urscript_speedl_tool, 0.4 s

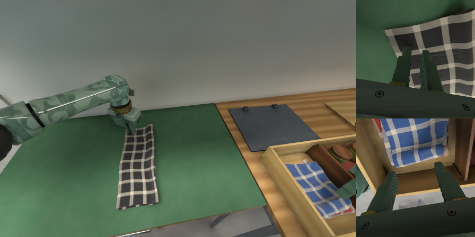R 431 367 113, 3 99 -11, 98 -1 21, 54. L -196 457 375, 0 100 1, 94 0 -35, 14. Base. Head -10 46. Camera 493, 0 72 70, 100 0 0

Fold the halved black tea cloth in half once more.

speedl(in_tool([0.083, -0.060, -0.031, -0.03, 0.07, -0.47]), a=5) # right
rq_move(130) # right
speedl(in_tool([-0.058, 0.045, -0.043, 0.00, 0.00, 0.28]), a=5) # left
rq_move(201) # left
set_base([0.000, 0.000, 0.000])
set_head([0.00, 0.00])
